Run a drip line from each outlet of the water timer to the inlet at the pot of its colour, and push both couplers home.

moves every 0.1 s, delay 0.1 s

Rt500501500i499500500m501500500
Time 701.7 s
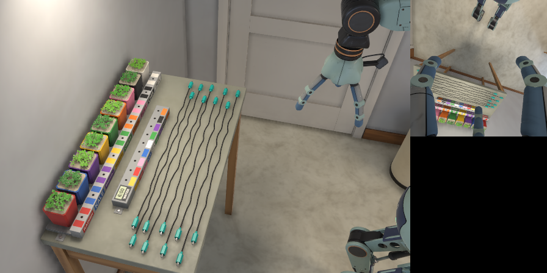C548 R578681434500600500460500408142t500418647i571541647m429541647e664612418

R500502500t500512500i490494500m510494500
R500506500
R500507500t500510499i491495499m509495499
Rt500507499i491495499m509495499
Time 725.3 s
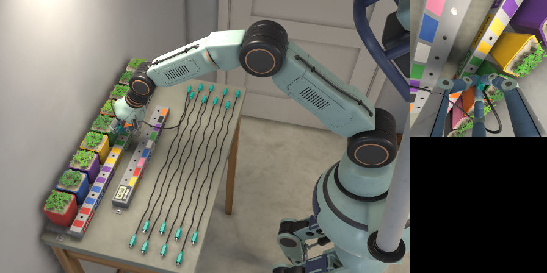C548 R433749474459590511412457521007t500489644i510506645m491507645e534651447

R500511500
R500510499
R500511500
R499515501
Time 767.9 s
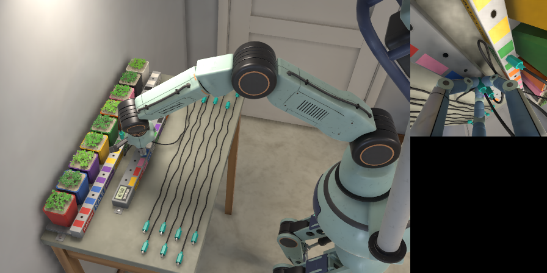C548 R450756469496590543486457589006t500493640i508510644m490508645e528657436

R500511502
R500505502
R500502501
R500500501
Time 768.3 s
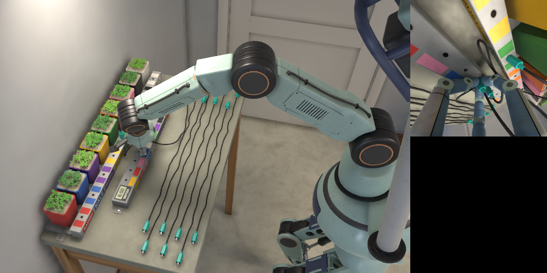C548 R450756469497590543485457589006t500492641i509509644m490507645e528657436

R500500501
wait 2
Rt500522485i467478467m536479465
Rt500508495i482486486m520488484
R500500500t500490503i505499499m497501498
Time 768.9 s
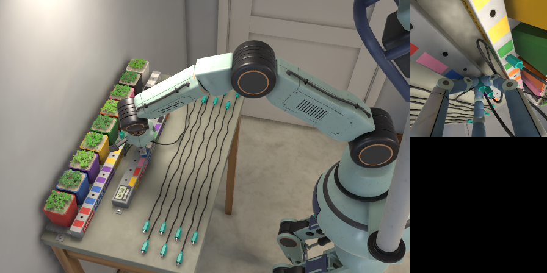C548 R450756469497590543485458589007t500491642i509508645m490506645e528656436

R500498500t500484505i513505502m488506501
R500497500t500482505i515506502m487508501
R500497499t500482505i514506502m488507502
R500492498t500483505i510504502m496503501
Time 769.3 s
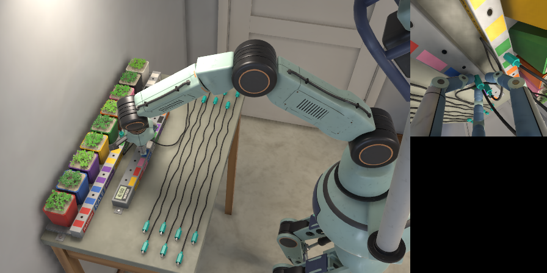C548 R450754469497590543485457589033t500480644i522513646m478513646e529656436

R500486498t500485504m500500501
R500480498m501499500
R501476499499500500500t500503500i498499500
R502471503496497500500t500507499i496498500
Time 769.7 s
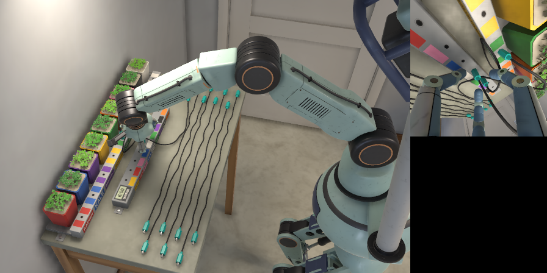C548 R450747468497591542485458589046t500465648i528515647m477513647e530653436

R504468507492492499500t500507498i495498499
R506468511489485497500t500504499
R508471514488479496500
R509474519488476496500t500501500
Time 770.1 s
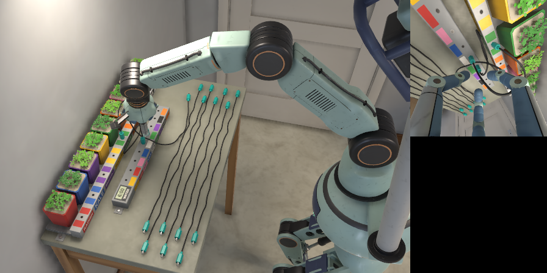C548 R453733472493596527465472589037t500473647i523513647m477513646e538644441

R511478521490475496500
R512482522492475495500
R513485523493474494500
R513489523494474494500
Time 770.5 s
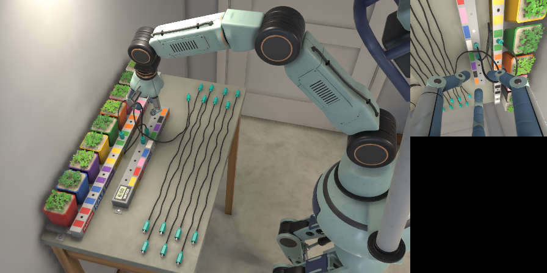C548 R458725481492599512433486573037t500474647i523513647m477513646e543641447

R513490524495473494500
R513493524496473494500
R513496524496474494500
R513498524497474494500
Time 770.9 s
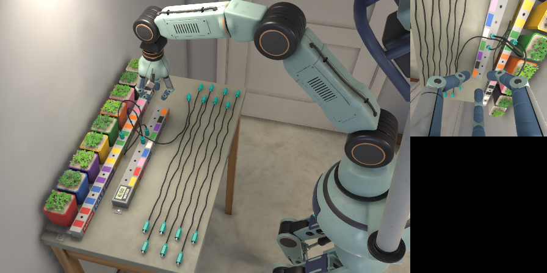C548 R464721491498600503409497541037t500474647i523513646m477513646e543643454

R513499523498474494500
R513500522499474494500
R513502523499473493500
R513504523500473493500
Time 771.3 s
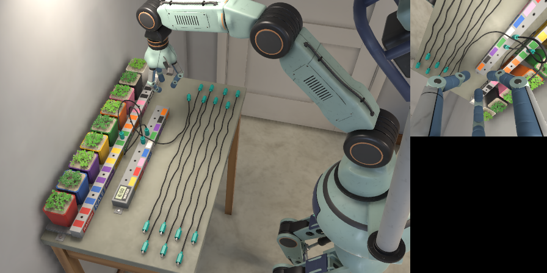C548 R470721501506600501400506503037t500474647i523513646m477513646e542647460

R512505522500474494500
R512507522501474495500
R513509522501473495500
R513512521502473495500
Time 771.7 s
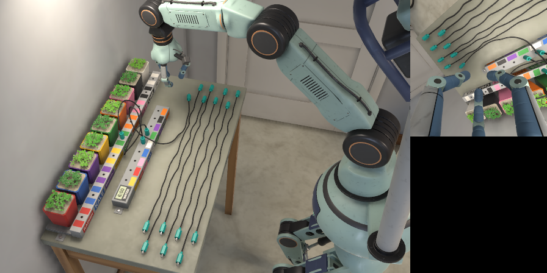C548 R476724511513599506408514464037t500474647i523513646m477513646e541650463

R512514520503473495500
R511516519503473495500
R511519519503473496500
R510523517504473497500
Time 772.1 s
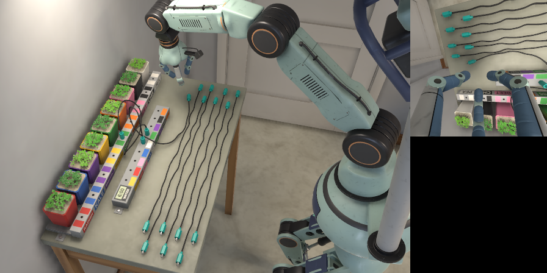C548 R481731520516598515431522431037t500474647i523513646m477513646e542650465

R509526514504474497500
R508529511504474497500
R506531509504475498500
R504529505503480499500
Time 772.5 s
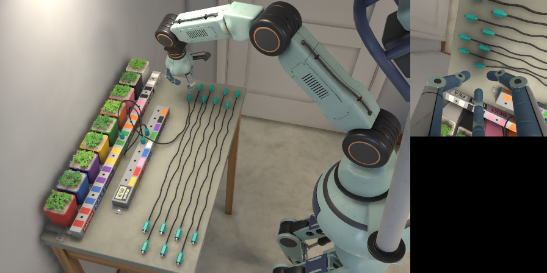C548 R484742525512596525459528413037t500474647i523513646m477513646e543649465

R503525503502485499500
R501519501502492500500
R500514500501497500500
R500508500
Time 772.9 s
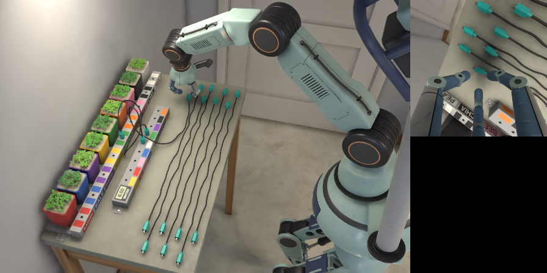C548 R484752527508595530476531408037t500474647i523513646m477513646e543649465

hold
hold
R500500500
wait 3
R501503501500496500500t500505500i496498500m504498500
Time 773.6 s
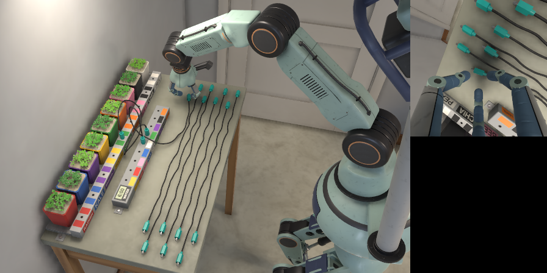C548 R484753527508595530476531408037t500474647i523513646m477513646e542650465

R502506501499491500500
R502508502499487500500t500505500i496498500m504498500
R502510502499486500500t500504500i496497500m504498500
R501512502498488501500t500501500i499499500m501499500
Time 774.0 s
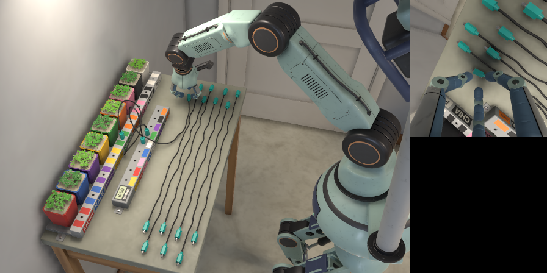C548 R485756527504595530490530405027t500479647i519511646m481511646e543650466

R501512501498491501500t500502500i498499500m502499500
R501511501499495500500t500502499
R500509500t500501500i499500500m501500500
R500506502i499499500m501499500
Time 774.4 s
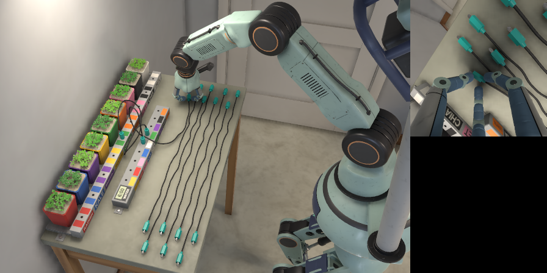C548 R485761528500596528500528404022t500482646i517510647m483510647e543651468

R500504503
R500503505499500500500
R500502505497500500500
R500502504
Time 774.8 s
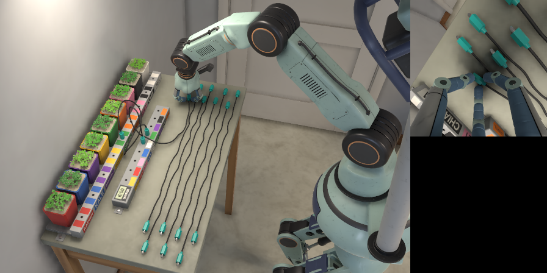C548 R485762529500596527500527404020t500483646i516509647m484509647e542652469

Rt500498501
hold
R500502500t500498501
hold
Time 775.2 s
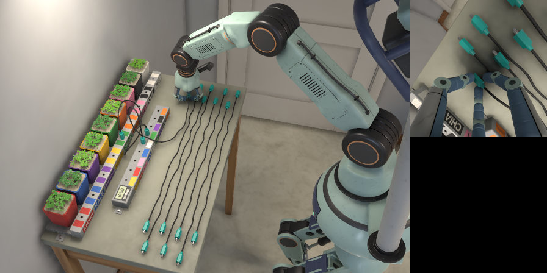C548 R485762530500597526500526403021t500482646i516509646m484509646e543653469

hold
R501502501503500500500i496498500m504498500
R500501502506500500500
R500500501507500500500t500499500i496498500m504498500
R500500501507500500500i496498500m504498500
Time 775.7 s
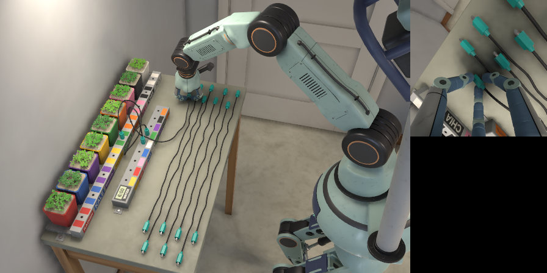C548 R485762530500595532500532405017t500481647i513508647m487508647e542652468

R500500501t500515493i483490489m517490489
R499498500t500528484i469482473m531482473
R500493496t500534476i461479458m539479458
R500487492i462480461m538480461
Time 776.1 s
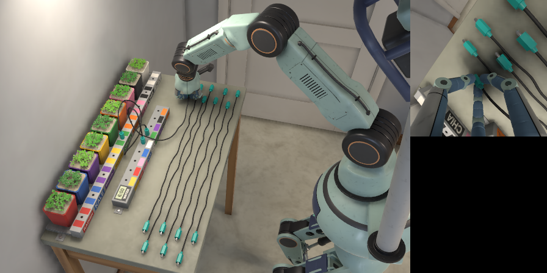C548 R485761531500593536500536407008t500486645i510504645m490504644e542651467

R500483491t500530478m537481463
R500484491
R500490495
hold
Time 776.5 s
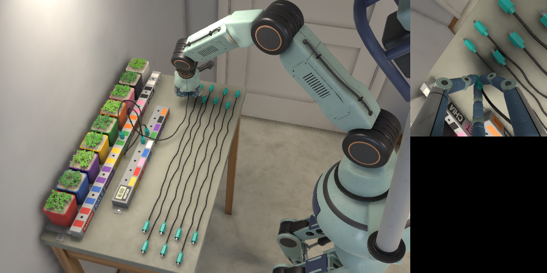C548 R485755527500593536500536407007t500487644i510504644m490504644e544646464

hold
R498493502498504500500
R495485503496509500500
R493479506494515500500
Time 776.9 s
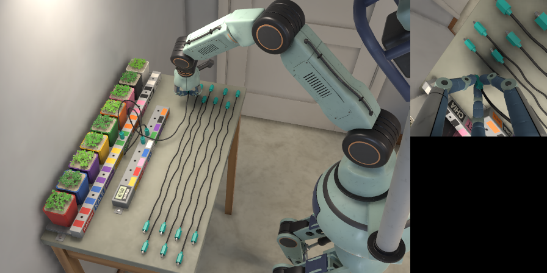C548 R485752527501594534496534406007t500487644i510504644m490504644e544647464

R491477507492520501500
R490477507490523502500i462481462m538481463
R489478507490524503500
R489479509490524504500
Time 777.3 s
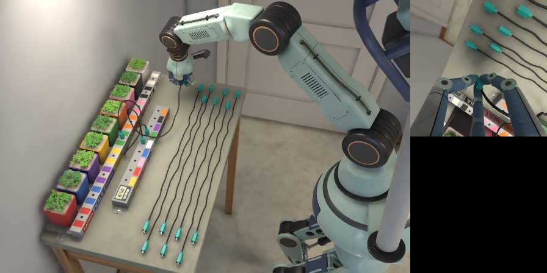C548 R481743530508598521467522408007t500487644i510505644m490505644e542653469

R489480509491524505500
R488483509491524506500
R488484510492524507500
R487486511492524507500
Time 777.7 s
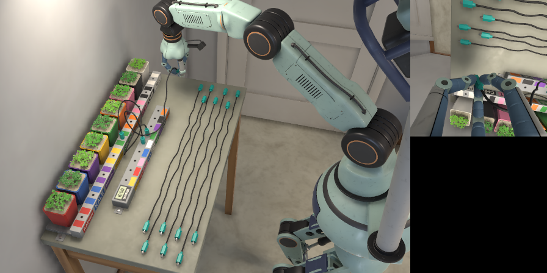C548 R477735532505600506439508421007t500487644i510505644m490505644e541660475

R486487511493524508500
R484490511494524509500
R484491511495525510500i462482462m538482463
R483494512495525510500
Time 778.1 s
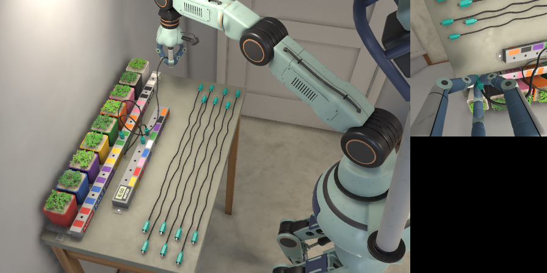C548 R469729537492600495412491453007t500487644i510505644m490505644e540673484

R482496513496524510500
R481500514497524511500
R481503513498524511500
R481507512500524511500
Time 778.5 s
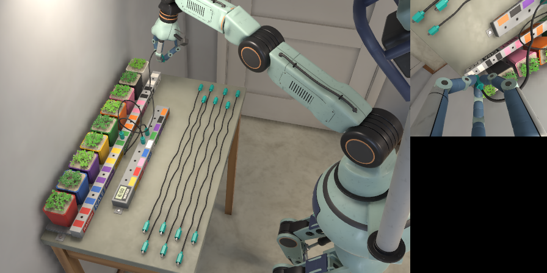C548 R461728543475597496404475488007t500487644i509505644m490505644e540678487

R482513512501524511500
R485519510502522510500i463479462m537479462
R489523507502519509500
R493522503501511505500
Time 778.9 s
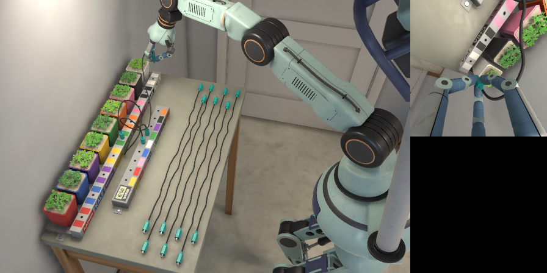C548 R454734548461592507410461520007t500487644i510504644m490505644e542670484

R497519501501504502500
R499513501
hold
hold
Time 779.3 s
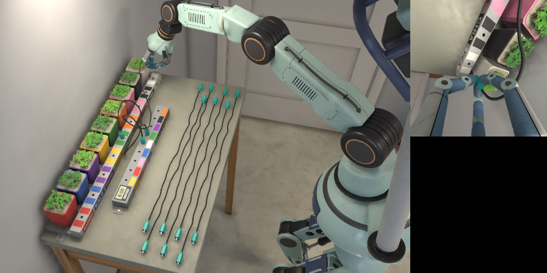C548 R452741548459591511413458526007t500487644i510504644m490504644e541670483

R500500500
hold
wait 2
R500510499
R500519499499501500500
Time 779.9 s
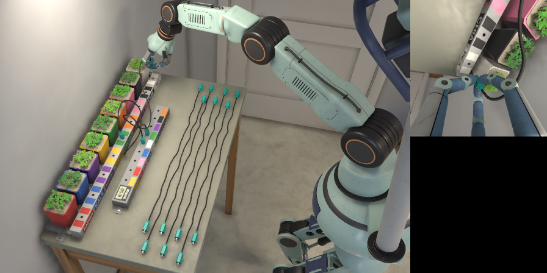C548 R452742548459591511413458525007t500487644i510504644m490504644e541671483

R500522499499502501500
R501519500
R501516499
R500512500
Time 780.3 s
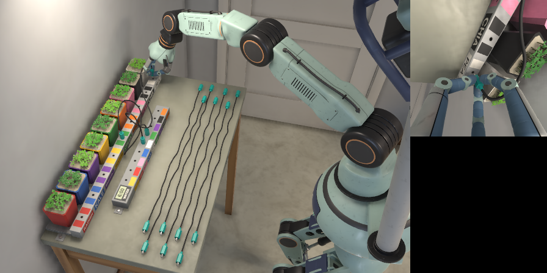C548 R452751548458590511414457527007t500487644i510504644m490504644e540673484

R500511500
R500511500
R500511500
hold
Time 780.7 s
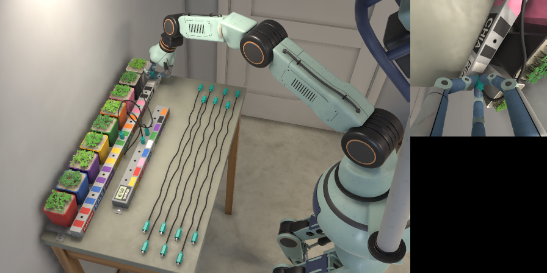C548 R452752548458590511414456527007t500488643i510505644m490505644e540673484

hold
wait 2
R500513500
R500518500
R500522500
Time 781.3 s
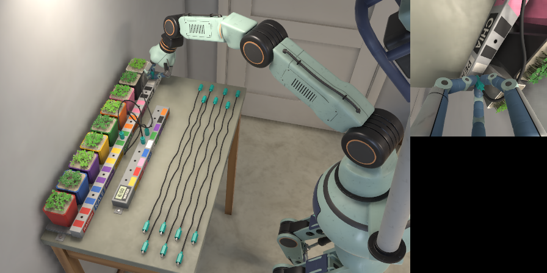C548 R452753548457590512414456527007t500488643i509506644m491506644e540673484

R499523500
R499521500
R499519500
R499512500
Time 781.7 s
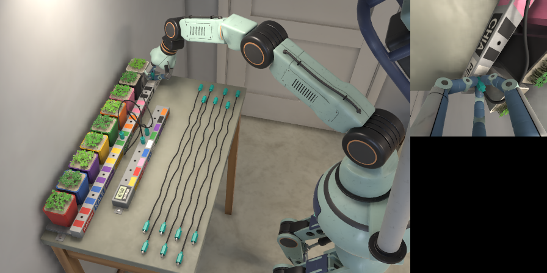C548 R453755548457589512415455527006t500491641i509507644m491507644e540674484

R499505500
R499502500
R499500500
R500500500
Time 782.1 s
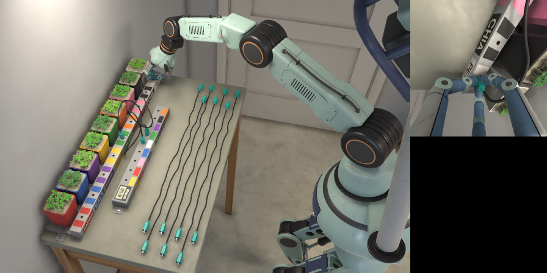C548 R452754548458590511414457527006t500490642i510506645m491506644e540674484

R500500500
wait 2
R500501500t500524484i466480466m533480467
Rt500510495i481489485m518489486
R500500500t500492503i504502499m496502499
R500498500t500485504i513507502m487507502
R500497500t500483504i514508502m486507502
R500496500t500483504
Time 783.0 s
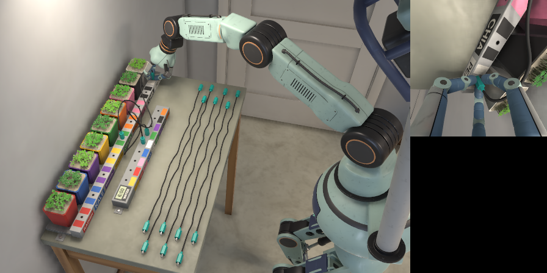C548 R452753548458590511414457527021t500483644i517510645m484510645e540673484

R501492500t500486504i504502501m496502501
R501485500t500495502
R502480500t500503500i499499500
R503477499t500505499
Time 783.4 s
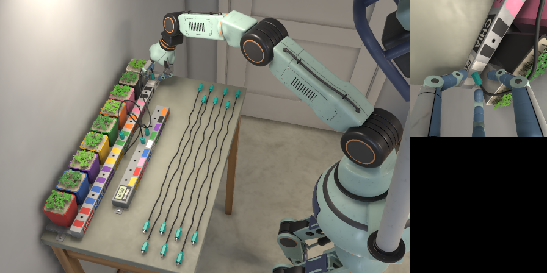C548 R453749548458590511414457527041t500469648i523513647m477513647e541670483

R505471499499496498500t500504499
R508465498499491495500m501500500
R512466498499484492500
R517472496499479490500
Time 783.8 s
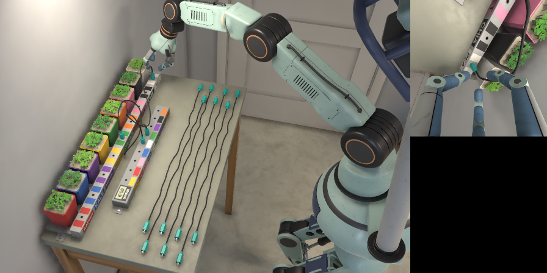C548 R456735547462592507410461519037t500474647i523513647m477513647e543668484

R522479495499476489500
R524485494499476488500
R525490494501476488500
R526495493502475488500
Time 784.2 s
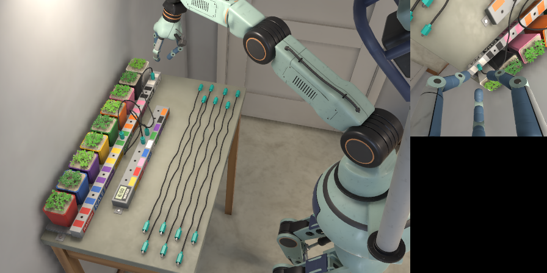C548 R466727545477597496404477487037t500474647i523513647m478513646e542675487

R526499492503475489500
R525503492504476489500
R525506492505476490500
R524509492506476490500
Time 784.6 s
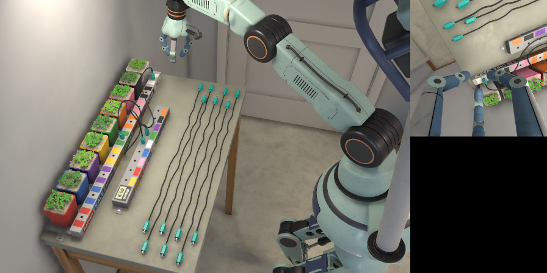C548 R476726542492600495411491456037t500474647i523513647m478513646e543669485

R522512493507476491500
R520516493508476491500
R518521494509476492500
R516524494510476493500
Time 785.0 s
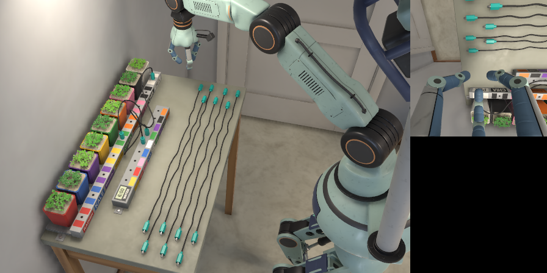C548 R486733539507599507435510424037t500474647i523513647m478513646e546654476

R513528495510476494500
R510529496510477495500
R507528497508481497500
R504525498506486498500
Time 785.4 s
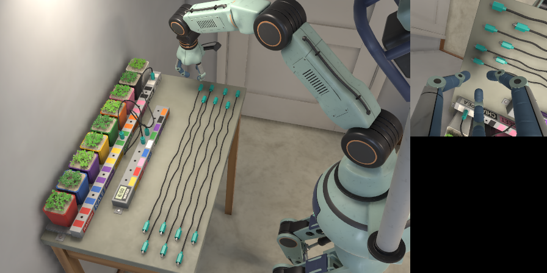C548 R492745538509596525466526410037t500474647i523513647m478513646e547649471

R502521499504493499500
R500515500
R500508500500500500500
R500503500
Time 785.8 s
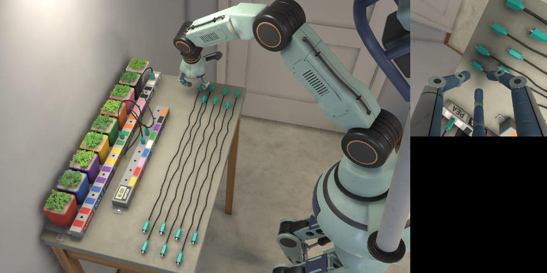C548 R493753537508595530475531408037t500474646i523513647m478513646e546650470

R500500500500500500500
hold
hold
R504506505499500500500t500505500i495498500m504497500
R507512510
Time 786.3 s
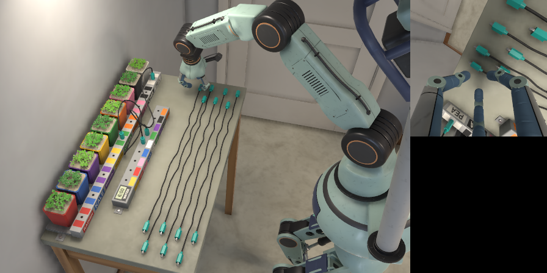C548 R493753538508595530476531408036t500474646i523513647m478513647e545651471

R507515511499499501500t500505500i495498500m504497500
R505515508498499501500t500501500i499499500m501499500
R503512503t500501500i499499500m501499500
R500509501t500502500i498499500m502499500
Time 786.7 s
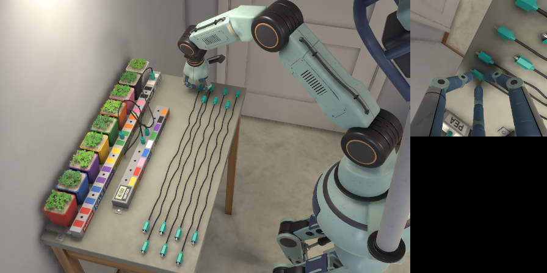C548 R495760541507596527476528407026t500479647i518510647m482510647e545654474

R500507502t500501500
R501504504i498499499
R502502505499500500500t500501500m501499499
R502502505498500501500
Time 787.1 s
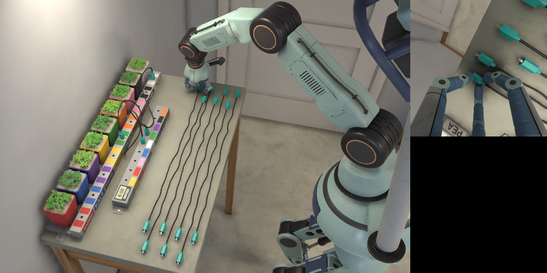C548 R495762542507596528476528407022t500481646i516510647m483510647e545655475

R501502503498500501500
hold
R500502500499500500500
hold
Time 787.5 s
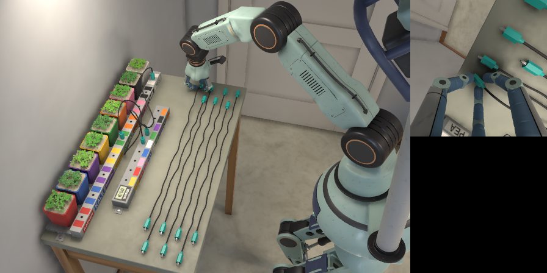C548 R496762544506596526476526407021t500482646i515509646m484509646e545655477

hold
R501501500503500499500t500504499i494496498m506497498
R501501501506500498500
R500501501507500498500t500503499i495497498
